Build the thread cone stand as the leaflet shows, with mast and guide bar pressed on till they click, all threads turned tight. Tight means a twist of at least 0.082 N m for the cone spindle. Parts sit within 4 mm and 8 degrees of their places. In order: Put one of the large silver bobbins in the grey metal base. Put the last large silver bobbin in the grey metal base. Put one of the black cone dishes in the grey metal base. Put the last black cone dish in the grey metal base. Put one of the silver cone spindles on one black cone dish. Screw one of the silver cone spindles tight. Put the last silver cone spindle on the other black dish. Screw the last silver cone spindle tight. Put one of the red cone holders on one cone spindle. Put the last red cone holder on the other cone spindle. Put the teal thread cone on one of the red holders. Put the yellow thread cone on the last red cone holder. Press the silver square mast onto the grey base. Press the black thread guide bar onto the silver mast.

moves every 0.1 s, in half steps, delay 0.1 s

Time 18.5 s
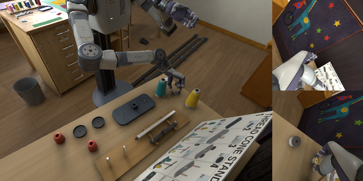C547 R557652387509582443599500515011t515526625i515562626m506543574r490540566l479539560e453596381 L556568426496502400403478504096t515512623i521394624m504394625r487393622l472396602e562623521

Rt502517495i503484494l501500497
Rt500509498i501490497m500500497r500500497
Rt500508498i501492497m500500497r500500497l501501497
R500490500t500506499i501493498m500500497r500500497
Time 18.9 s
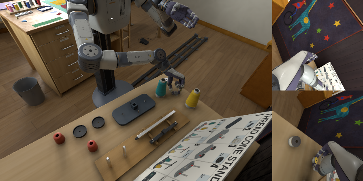C547 R557652387509582443599500515009t515528624i516561625m506544572r490540563l479539557e453596381 L556568426496502400403478504096t515512623i521394624m504394625r487393622l472396602e562623522

R500470500m500500497r500500497l500500498
R500442498m500500497r500500497l500500498
R497420495500498500500t501508498m500500497l500500498
R491412477500496500500t501510498i501492498m500500497r500501498l500501498e482446479
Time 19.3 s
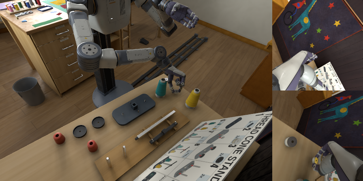C547 R557647387509582443599500515010t515527624i516561625m506544568r490540560l479540554e453593380 L556568426496502400403478504096t515512623i521394624m504394625r487393622l472396602e562623521

R483422451500492500500
R472442423500490500500t501509498i501491497m500500497r500501498l500501498
R461466406500486500500
R448482403500484500500
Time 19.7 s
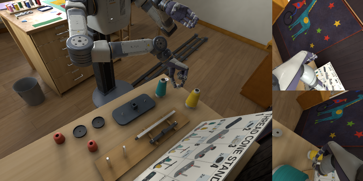C547 R554631378511582444598500520010t515528624i516562625m506544564r490541557l479541552e446584376 L556568426496502400403478504096t515512623i521394624m504394625r487393622l472396602e562624521

R434490408500484500500t501510498i502490497m500501499r499502499l500501499
R420492416500484500500t501509498i502491498e404476489
R410498429500484500500i501491498e402478495
R403506443500484500500e397482501
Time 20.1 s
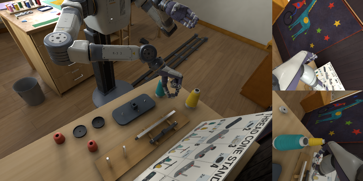C547 R541628360517582445595500531010t515528624i516561625m506545562r490542556l478542551e429579373 L556568426496502400403478504096t515512623i521394624m504394625r487393622l472396602e562624521

R397520456500484500500i501491497e399492508
R397534475500486500500e404496513
R404548495500488500500
R420552509500492500500
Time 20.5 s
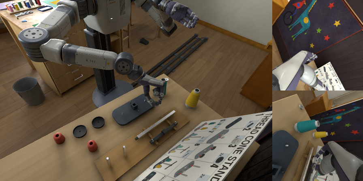C547 R521632351524582447591500541010t515528624i516561625m506545562r490543556l478542550e409577374 L556568426496502400403478504096t515512623i521394624m504394625r487393622l472396602e562623522

R433548514502494500500
R450538512
R465528510
R480518505500498502500
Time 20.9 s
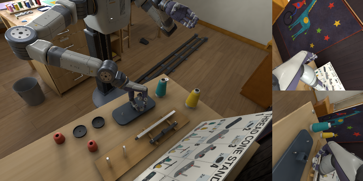C547 R507641353526582449589499545010t515528624i516561625m506545562r490543556l478542550e397578378 L556568426496502400403478504096t515512623i521394624m504394625r487393622l472396602e562623522

hold
R498502500
hold
hold
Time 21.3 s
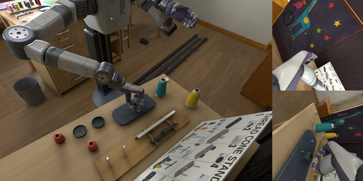C547 R505643354526582449589500546010t515528624i516561625m506545562r490543556l478542550e395578378 L556568426496502400403478504096t515512623i521394624m504394625r487393622l472396602e562623522

R500500500500500498500
R502502500503500497500
R500504500503500497500
R500506500
R500508500
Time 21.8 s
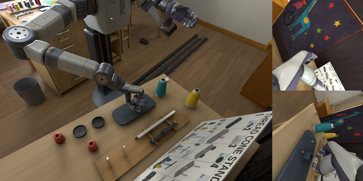C547 R505644354528582450589498546010t515528624i516561625m506545562r490543556l478542550e394578378 L556568426496502400403478504096t515512623i521394624m504394625r487393622l472396602e562623522

R502510500
R500512500
R500512500
R500512500
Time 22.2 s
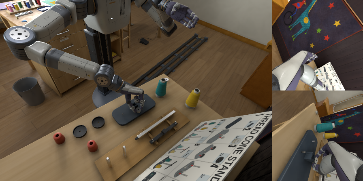C547 R505646354528582450589498546010t515528624i516561625m506545562r490543556l478542550e395579378 L556568426496502400403478504096t515512623i521394624m504394625r487393622l472396602e562623522

R500512500
R500512500
R500508500
R500506500
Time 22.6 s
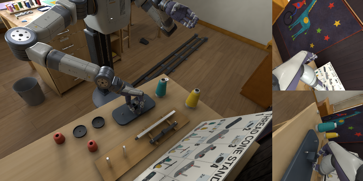C547 R505648354528582450589498546010t515528624i516561625m506545562r490543556l478542550e396580378 L556568426496502400403478504096t515512623i521394624m504394625r487393622l472396602e562623522

hold
hold
hold
R500500500t501507499i501493498
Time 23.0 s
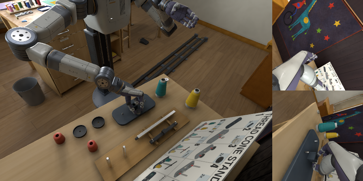C547 R505648354528582450589498546010t515528624i516561625m506545562r490543556l478542550e396580378 L556568426496502400403478504096t515512623i521394624m504394625r487393622l472396602e562623522

R500498500t500502500i500498500
Rt500499500i500501500
Rt500497500i500503500
R500498500t500495500i500505500
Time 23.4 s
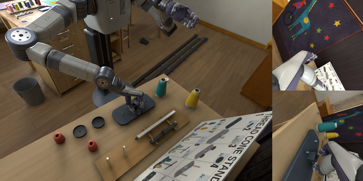C547 R505648354528582450589498546012t514526625i516563626m506545562r490543556l478542550e395580378 L556568426496502400403478504096t515512623i521394624m504394625r487393622l472396602e562623522

R500496500t501485500i500518500m500499505r500500503l500498504
R500484500t501489500i500515500m500499504r500499504l500499503
R500472500502502499500m500500506r500498507l501498505
R501458506505506497500m500500506r500499504l501499503
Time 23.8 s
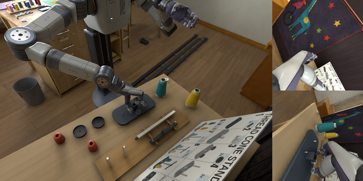C547 R505646354528582450589498545032t515514625i516579626m506544566r490542559l478541554e395579378 L556568426496502400403478504096t515512623i521394624m504394625r487393622l472396602e562623522

R500452516509510496500m500500506r500501503
R501458531514518493500m500499505r500500502l500500502
R500472541521524491500r500500502
R501480546526528488500m500500501l500500502
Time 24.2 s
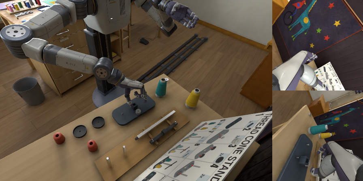C547 R505638358526585454593491537033t515513625i516580626m506543574r490541564l478539557e392577379 L556568426496502400403478504096t515512623i521394624m504394625r487393622l472396602e562623522

R501482546526530488500r500500501
R501480548526530488500r500499501l501500501
R501480548526530488500l501500501
R501482546526530488500r500499501
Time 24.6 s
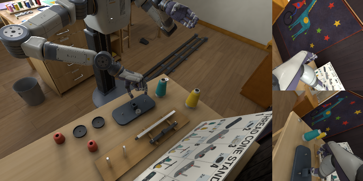C547 R505634368525590464597479515033t515513625i516580626m506544574r490541565l479539559e389578380 L556568426496502400403478504096t515512623i521394624m504394625r487393622l472396602e562623522

R503484548526530486500
R506486545526530488500
R510486544526530488500
R515490541526530488500
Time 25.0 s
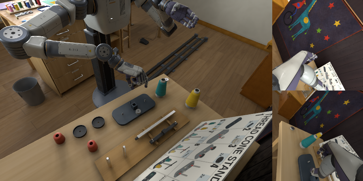C547 R506631379527593476594469487033t515513625i516580626m506544574r490540566l479539559e389580381 L556568426496502400403478504096t515512623i521394624m504394625r487393622l472396602e562623522

R517494541526530488500
R519496540526530488500e527516490
R522496536526528488500
R524498535526530488500
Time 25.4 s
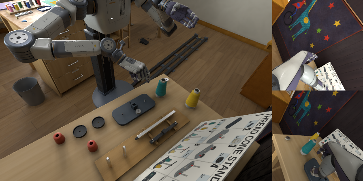C547 R509630386531594485587466465033t515513625i516580626m506544574r490540566l479539559e392583380 L556568426496502400403478504096t515512623i521394624m504394625r487393622l472396602e562623521

R524502535526530488500
R524500535526530488500
R524502537526528488500
R524500537526528488500
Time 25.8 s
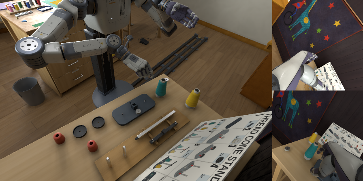C547 R514629393537593495575467442033t515513625i516580626m506544574r490540566l479539559e400589378 L556568426496502400403478504096t515512623i521394624m504394625r487393622l472396602e562623521

R526502537526530488500
R526500535526530488500
R526502535526530488500
R526504535524530487500
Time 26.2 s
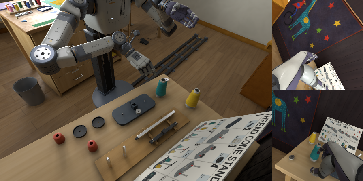C547 R520630401545589503558473423033t515513625i516580626m506544574r490540566l479539559e409597378 L556568426496502400403478504096t515512623i521394624m504394625r487393622l472396602e562623521

R530506536523528489500e562542509
R541516533525528490500e570546515
R554528530526530488500e575552523
R566542524524530487500
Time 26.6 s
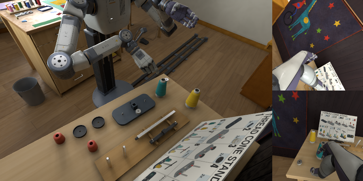C547 R527632408553584508539484409033t515513625i516580626m506544574r490540566l479539559e421606380 L555568426496502400403478504096t515512623i521394624m504394625r487393622l472396602e562623521

R573548522523528489500
R568546517521522491500
R559540512516518492500
R543528509512514495500
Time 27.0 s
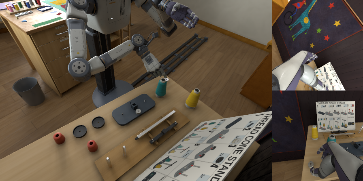C547 R542640412561578511521497402033t515513625i516580626m506544574r490540566l479539559e436618387 L556568426496502400403478504096t515512623i521394624m504394625r487393622l472396602e562623521

R527518507507510496500
R512508503
hold
R500500500
